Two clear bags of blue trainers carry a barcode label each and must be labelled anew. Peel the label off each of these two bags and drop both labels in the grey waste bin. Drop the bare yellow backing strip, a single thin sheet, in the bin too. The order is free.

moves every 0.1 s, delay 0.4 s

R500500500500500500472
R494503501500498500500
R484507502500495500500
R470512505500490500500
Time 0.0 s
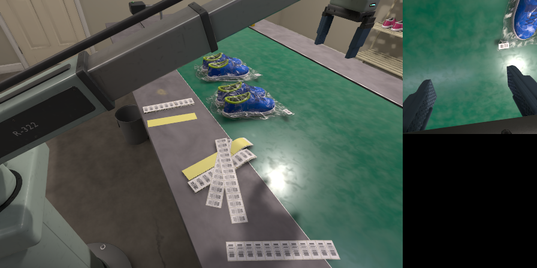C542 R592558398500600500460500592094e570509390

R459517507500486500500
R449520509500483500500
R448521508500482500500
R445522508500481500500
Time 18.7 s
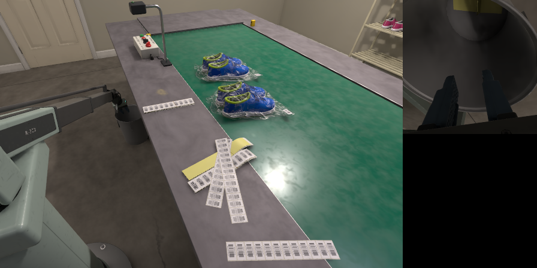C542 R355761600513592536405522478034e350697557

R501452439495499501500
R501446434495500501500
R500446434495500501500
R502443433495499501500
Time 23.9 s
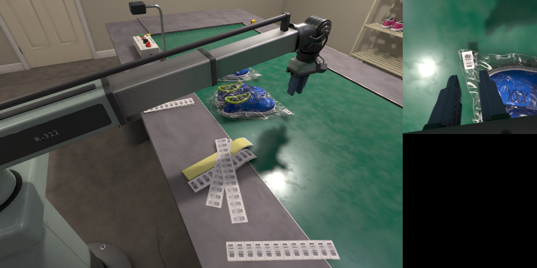C542 R590611429499600500407500464026e568557418

hold
hold
hold
R500512501500501500500
R500525501500502500500
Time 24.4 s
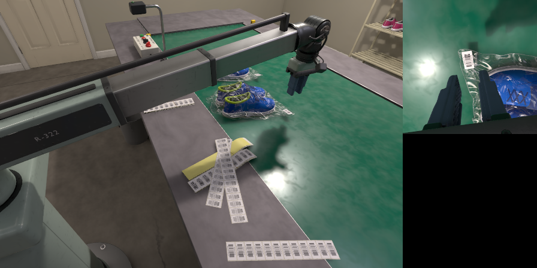C542 R590611429500600500407500464026e568557418

R500537501500503500500
R500539501500504500500
R500535501500503500500
R500527500500502500500
R500519500
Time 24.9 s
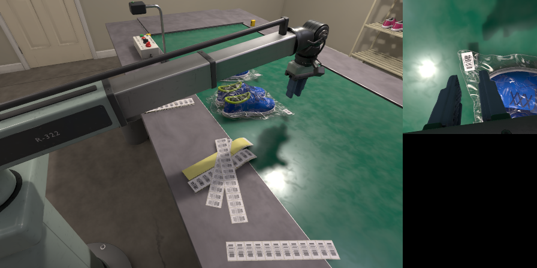C542 R590616429500600500406500465026e568561418

R500514500500501500500
R500510500
R500511500
R500511500
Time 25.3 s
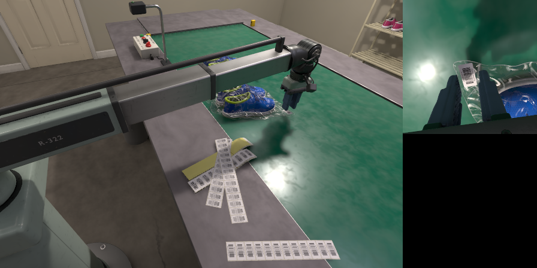C542 R590629429500600500405500469026e568574418

R500511500
R500510500
R500510500
hold
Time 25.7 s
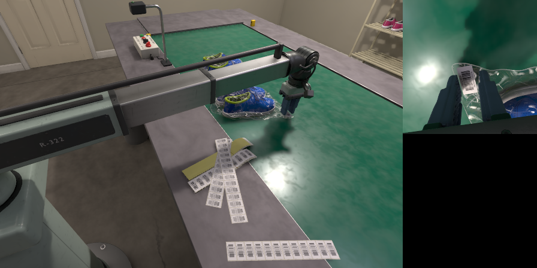C542 R590635429500600500405500470026e568579418

hold
hold
hold
hold
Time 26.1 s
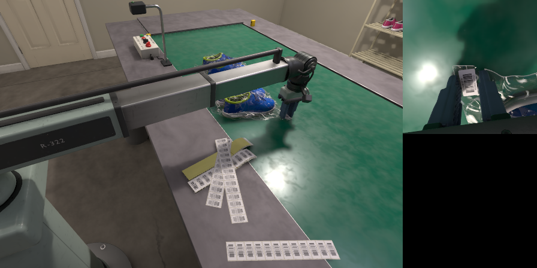C542 R590640429500600500405500470026e568582418

R500504500500500499494
hold
hold
hold
R501504500500500500494
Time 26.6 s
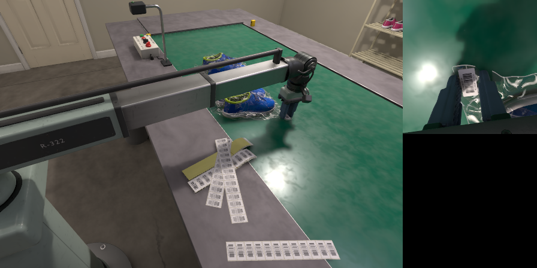C542 R590640429500600500405500470026e568582418

hold
R501504500500500500494
hold
hold
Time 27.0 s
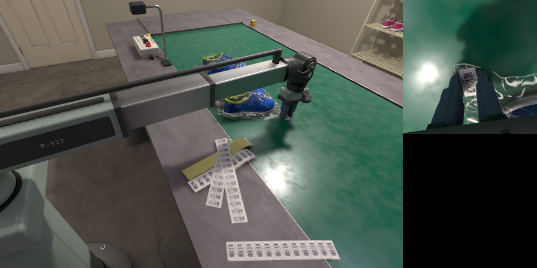C542 R590640429500600500405500470019e567582418

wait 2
R501500500
R501497500500501498500
R500495500501504496500
R500493500502507493500
R500491500503511489500
R500488500503513487500
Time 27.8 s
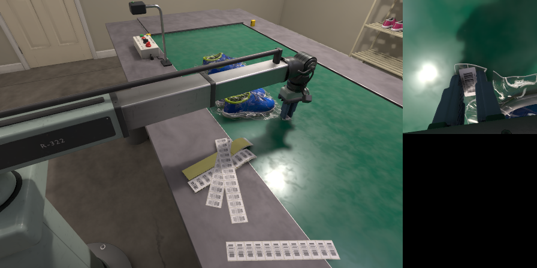C542 R590639429500600500405500470019e568582418

R499487500502514485500
R500488501501514484500
R500490501501514484500
R501493500500514484500
